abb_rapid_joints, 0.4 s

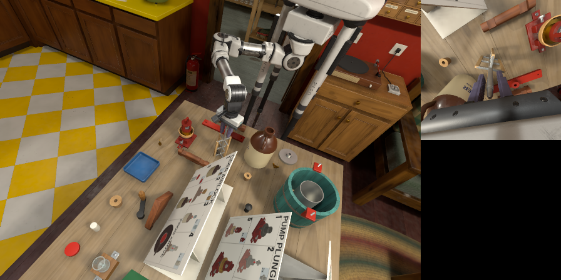R joints 59 93 -90 110 -87 89 -129, 711 -33 931, 0 0 -100, 0 -100 0, 26. Torso joints 660. Base. Camera 1281 228 1613, -55 -32 -77, -61 78 11
MoveAbsJ [58.8,92.7,-89.9,109.6,-87.4,89.2,-129.3], vmax, fine, tool0;
g_MoveTo 26.2;
Set_torso [660.3];
Set_base [0.0,0.0,0.0];

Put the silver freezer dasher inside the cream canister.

g_MoveTo 0.2;
Set_base [-0.1,-0.2,0.0];
